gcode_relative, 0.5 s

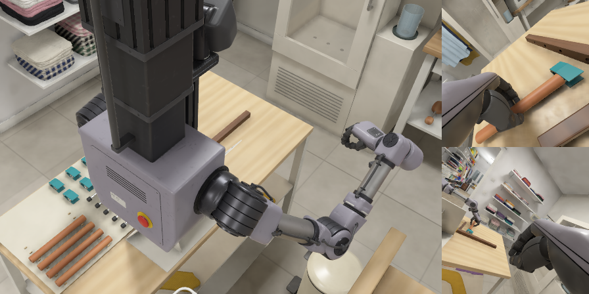R 601 -251 1142, 17 47 -87, 29 82 50, 0, tips 13 42 124, 21 52 125, 5 51 125, -12 41 60, -27 38 55. L 534 440 822, 0 0 -100, -100 4 0, 18, tips 15 -31 124, 22 -64 125, 5 -64 125, -12 -43 56, -28 -40 51. Base. Camera -519 -547 2231, 56 39 -73, 62 -79 5

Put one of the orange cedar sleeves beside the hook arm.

T2 G91 G1 X-0.1 Y-26.3 Z-4.5 A0.0 B0.0 C0.0 S2.7
